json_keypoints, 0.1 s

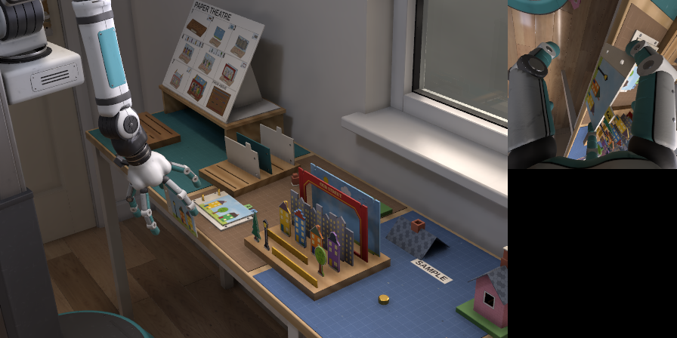R 182 -396 89, 37 -5 -93, 65 -70 30, 151, tips 0 -83 147, 80 -27 146, 49 67 147, -50 68 146, -79 -25 147. Base. Camera -622 -1700 929, 57 69 -45, 75 -65 -5
{"arm": {"points": [138.4, -389.7, 200.9, 126.5, -336.4, 64.0, 238.3, -455.5, 114.8], "thumb": [0.0, -83.1, 146.7], "index": [80.1, -26.6, 146.2], "middle": [48.5, 67.0, 146.9], "ring": [-50.4, 68.2, 146.2], "little": [-78.7, -25.4, 146.7]}, "base": [0.0, 0.0, 0.000]}

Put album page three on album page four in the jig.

{"arm": {"points": [144.2, -390.5, 165.1, 136.8, -342.9, 30.3, 239.5, -451.2, 77.1], "thumb": [0.0, -82.9, 146.8], "index": [66.8, -18.7, 149.2], "middle": [48.7, 67.3, 146.8], "ring": [-38.9, 58.6, 149.2], "little": [-79.0, -25.6, 147.3]}}
